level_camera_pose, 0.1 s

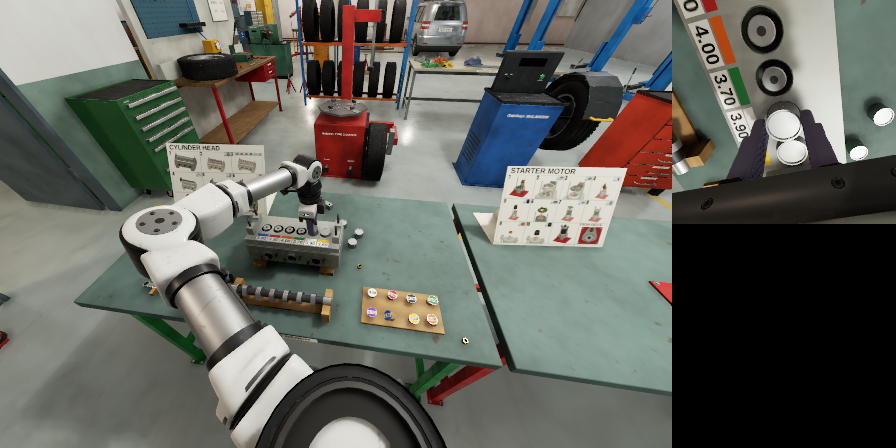R -79 534 539, 0 100 1, 14 -1 99, 34. Base. Camera 1478, 0 69 72, 100 0 0
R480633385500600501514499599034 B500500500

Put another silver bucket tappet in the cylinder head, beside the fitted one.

R480636385500600501514499599001
